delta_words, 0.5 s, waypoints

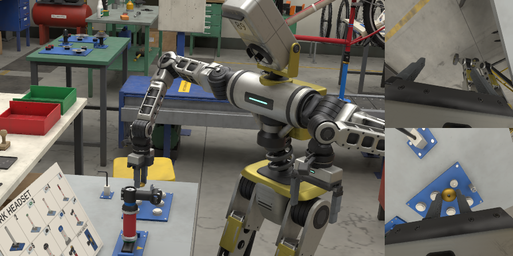R -150 872 1969, 0 100 0, 46 0 89, 34. L 329 630 1309, 0 100 0, -65 0 76, 110. Base. Camera 1662, 1 31 95, 100 -5 0

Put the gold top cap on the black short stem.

R left 1 up 113 near 159 ccw 21 close 10 L right 0 B500500500
